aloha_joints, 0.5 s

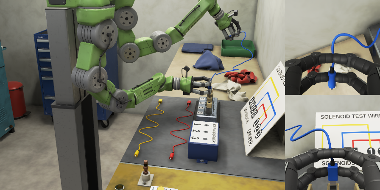R joints -61 -19 49 64 72 73 -26, 515 120 157, 100 -2 0, -2 -100 0, 0, tips 18 -6 129, 18 3 129, -18 14 129, -18 -14 129. L joints 26 5 86 43 36 -107 77, 631 458 327, 65 28 -71, -18 -85 -50, 0, tips 18 5 128, 18 -4 128, -18 -12 128, -18 11 128. Torso joints 750. Base. Camera 484 -1344 682, -19 91 -37, 98 20 -1
[0.453, 0.083, 1.498, 0.744, 0.623, -1.863, 1.345, 0.00, 0.018, 0.005, 0.128, 0.018, -0.004, 0.128, -0.018, -0.012, 0.128, -0.018, 0.011, 0.128, -1.057, -0.324, 0.857, 1.122, 1.260, 1.275, -0.452, 0.00, 0.018, -0.006, 0.129, 0.018, 0.003, 0.129, -0.018, 0.014, 0.129, -0.018, -0.014, 0.129, 0.750, 0.000, 0.000, 0.000]

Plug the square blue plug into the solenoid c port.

[0.453, 0.082, 1.498, 0.745, 0.623, -1.863, 1.346, 0.00, 0.018, -0.014, 0.112, 0.018, 0.027, 0.101, -0.018, 0.019, 0.103, -0.018, -0.020, 0.103, -1.052, -0.299, 0.819, 1.091, 1.240, 1.266, -0.398, 0.00, 0.018, 0.014, 0.112, 0.018, -0.027, 0.099, -0.018, -0.018, 0.102, -0.018, 0.018, 0.102, 0.750, 0.000, 0.000, 0.000]
